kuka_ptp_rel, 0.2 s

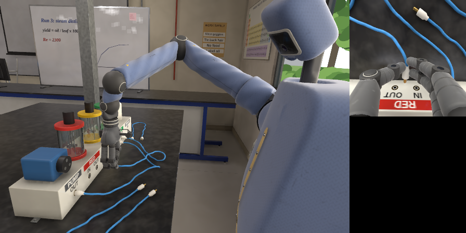R joints 118 23 -117 111 -67 19 71, 703 -52 989, 0 -1 -100, -24 97 -1, 3, tips 0 -16 175, 15 6 177, -15 13 178. Torso joints 649. Base. Camera 193 603 1446, 32 -90 -28, -94 -35 4

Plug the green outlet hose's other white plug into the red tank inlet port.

PTP_REL {A1 -2.14, A2 -2.78, A3 0.35, A4 -2.12, A5 0.69, A6 -1.17, A7 -0.75}
GRIP(0.0)
SET_base({forward 0.0, left 0.0, turn_left -0.04})
